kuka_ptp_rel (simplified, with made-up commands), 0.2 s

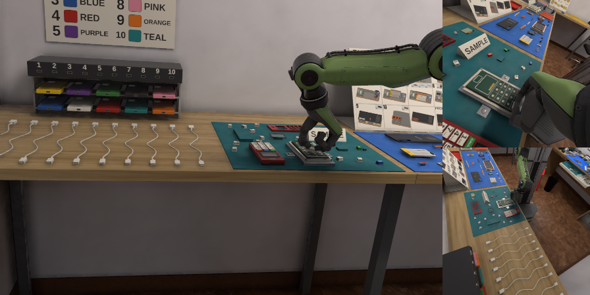R joints 6 16 77 -104 167, 364 -352 33, 26 -14 -96, -95 -22 -23, 4, tips 17 33 107, 18 59 108, 6 45 65, -10 42 58. Torso joints 864. Base. Camera 564 665 355, 3 -95 -31, -100 -5 7

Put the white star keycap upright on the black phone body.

PTP_REL {A1 -2.53, A2 0.12, A3 3.10, A4 2.79, A5 2.91}
GRIP(0.4)
